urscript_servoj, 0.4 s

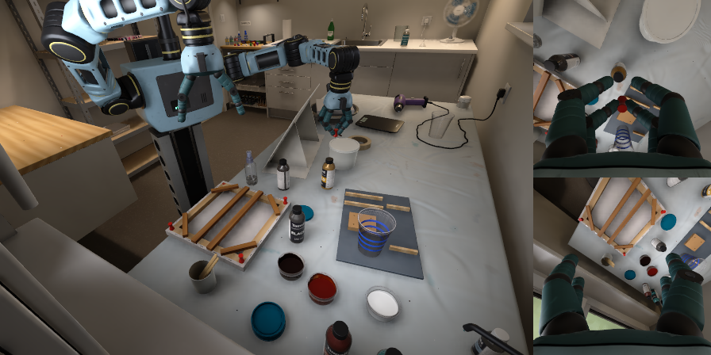R joints 138 18 -121 67 135 -98 -21, 510 -123 406, 0 0 -100, 50 87 0, 112, tips 19 -66 131, 19 66 131, -19 66 131, -19 -66 131. L joints 107 40 -103 69 102 -97 -96, 559 288 235, -8 5 -100, 55 84 0, 22, tips 18 19 131, 19 -19 131, -19 -10 129, -19 11 129. Torso joints 641. Base. Camera 1022 -389 602, -64 52 -57, 66 75 -6
servoj([2.4010, 0.3108, -2.1113, 1.1654, 2.3577, -1.7052, -0.3592]) # right
rq_move(0) # right
set_thumb([0.019, -0.066, 0.131]) # right
set_index([0.019, 0.066, 0.131]) # right
set_middle([-0.019, 0.066, 0.131]) # right
set_ring([-0.019, -0.066, 0.131]) # right
servoj([1.8625, 0.6992, -1.8048, 1.2005, 1.7776, -1.7002, -1.6745]) # left
rq_move(205) # left
set_thumb([0.018, 0.019, 0.131]) # left
set_index([0.019, -0.019, 0.131]) # left
set_middle([-0.019, -0.010, 0.129]) # left
set_ring([-0.019, 0.011, 0.129]) # left
set_torso([0.641])
set_base([0.000, 0.000, 0.0000])

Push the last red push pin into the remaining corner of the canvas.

servoj([2.4021, 0.3120, -2.1109, 1.1671, 2.3583, -1.7050, -0.3585]) # right
servoj([1.8759, 0.6423, -1.7573, 1.4597, 1.8315, -1.6797, -1.3206]) # left
rq_move(203) # left
set_thumb([0.018, 0.020, 0.131]) # left
set_index([0.019, -0.020, 0.131]) # left
set_middle([-0.019, 0.011, 0.118]) # left
set_ring([-0.019, -0.010, 0.118]) # left
set_base([0.000, 0.000, -0.0002])
